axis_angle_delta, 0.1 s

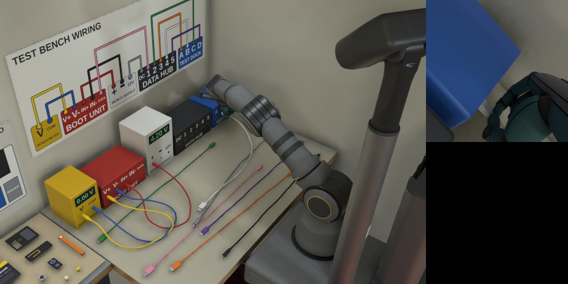R 568 -290 35, 3 -3 -100, 8 -100 3, 0, tips 15 34 90, 16 45 92, 5 37 54. Base. Camera -228 869 995, 48 -64 -61, -79 -61 2

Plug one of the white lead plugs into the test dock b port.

position: -0.1 0.0 0.0; thumb: -0.1 -0.7 0.0; index: -0.1 0.7 0.0; middle: 0.0 0.1 0.6
base: 0.0 0.0 0.0
